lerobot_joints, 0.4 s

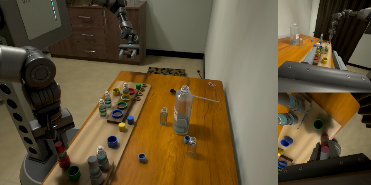R joints 102 57 -123 121 -67 -6 7, 412 -381 93, 0 0 -100, -59 -81 0, 25. L joints 57 66 -105 110 16 38 -125, 420 198 160, 17 -99 0, -99 -17 0, 52. Torso joints 706. Base. Camera 794 -728 590, -26 79 -55, 95 31 -2
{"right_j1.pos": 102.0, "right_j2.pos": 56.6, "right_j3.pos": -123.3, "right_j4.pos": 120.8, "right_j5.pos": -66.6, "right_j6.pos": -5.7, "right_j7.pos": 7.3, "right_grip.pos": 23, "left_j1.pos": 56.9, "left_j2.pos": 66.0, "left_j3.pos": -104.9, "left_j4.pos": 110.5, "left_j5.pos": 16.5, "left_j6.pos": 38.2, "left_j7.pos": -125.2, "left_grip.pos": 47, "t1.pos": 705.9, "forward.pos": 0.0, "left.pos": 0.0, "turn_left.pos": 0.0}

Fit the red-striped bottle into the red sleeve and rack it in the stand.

{"right_j1.pos": 103.8, "right_j2.pos": 53.2, "right_j3.pos": -121.4, "right_j4.pos": 123.5, "right_j5.pos": -68.3, "right_j6.pos": -3.9, "right_j7.pos": 11.5, "right_grip.pos": 9, "left_j1.pos": 56.9, "left_j2.pos": 66.1, "left_j3.pos": -104.9, "left_j4.pos": 110.5, "left_j5.pos": 16.5, "left_j6.pos": 38.3, "left_j7.pos": -125.2, "left_grip.pos": 47, "t1.pos": 705.6, "forward.pos": 0.0, "left.pos": 0.0, "turn_left.pos": 0.0}
